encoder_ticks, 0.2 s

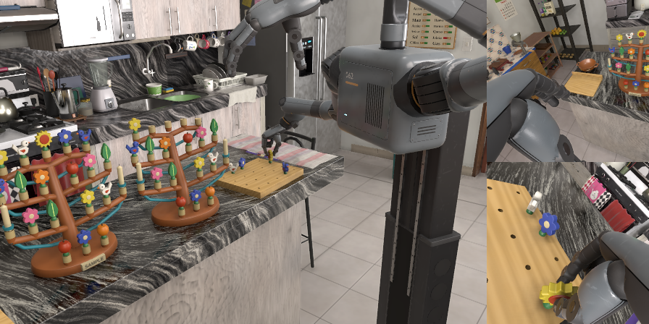R joints -34 36 63 64 82 -62 -60, 53 -777 79, 8 -1 -100, 90 -43 8, 5, tips 16 30 123, 24 58 125, 6 44 72, -13 40 64. L joints 78 100 -40 106 119 -73 27, 531 277 641, -3 -34 -94, -96 26 -7, 96, tips 17 13 122, 29 -106 123, 6 -107 125, -18 -107 121. Torso joints 885. Base. Camera 836 969 743, -33 -88 -35, -93 36 -3
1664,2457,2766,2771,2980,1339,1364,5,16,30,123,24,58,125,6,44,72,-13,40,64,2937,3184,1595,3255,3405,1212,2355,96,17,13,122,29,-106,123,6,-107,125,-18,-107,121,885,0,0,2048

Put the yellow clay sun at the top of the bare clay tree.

1642,2451,2773,2831,2973,1326,1412,0,17,37,122,23,52,124,6,44,70,-13,40,61,2937,3185,1595,3254,3406,1212,2354,96,17,13,122,29,-106,123,6,-107,125,-18,-107,121,885,0,0,2048
